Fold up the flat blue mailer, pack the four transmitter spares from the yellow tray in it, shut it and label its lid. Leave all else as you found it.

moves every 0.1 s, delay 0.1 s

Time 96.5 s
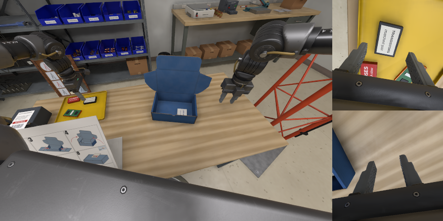C554 R578610344501600502599500489044e616521299 L375626373500600500522501402072e371537315 E510554

L500501502
hold
hold
hold
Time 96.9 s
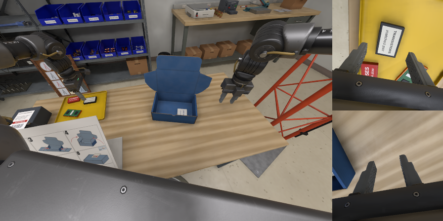C554 R578610344501600502599500489044e616521299 L375626373500600501522501402072e372537315 E510554

hold
L500513498499500499500
L499524497
L499530498
L499526500e499519502
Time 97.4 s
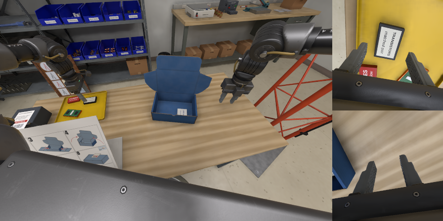C554 R578610344501600503599500489044e616521299 L375631373500600500522499402072e372539316 E510554

L500519500
L500513499
hold
hold
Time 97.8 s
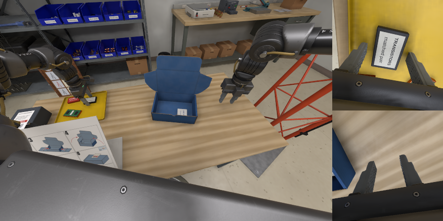C554 R578610344501600502599500489044e616521299 L375639372500600499522499402072e372545317 E510554

L500500500
L500500500500500500470
hold
hold
hold
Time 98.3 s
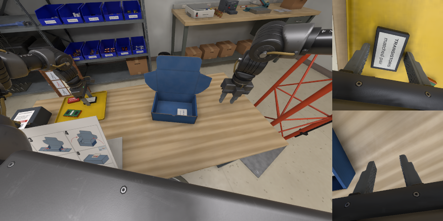C554 R578610344501600502599500489044e616521299 L375640373500600500522499402056e372545317 E510554

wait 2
L500499500
L500494500500500500490
L500486500
L500474500
